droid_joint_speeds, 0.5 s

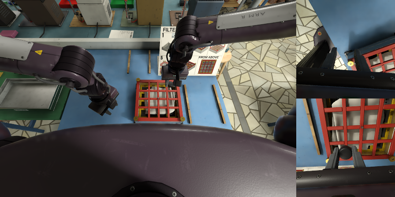R joints 110 30 -119 112 -67 9 -13, 430 -114 172, 0 0 -100, -4 100 0, 28. L joints 119 47 -125 143 -67 2 -118, 292 170 181, 0 0 -100, 87 -48 0, 40. Torso joints 840. Base. Camera 116 1 668, 42 0 -91, 1 -100 0

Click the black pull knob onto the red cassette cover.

[-0.18, -0.32, 0.01, 0.03, 0.10, -0.18, 0.34, 1.00, 0.00, 0.00, 0.00, 0.00, 0.00, 0.01, 0.01, 0.63, -0.001, 0.000, 0.000, 0.000]
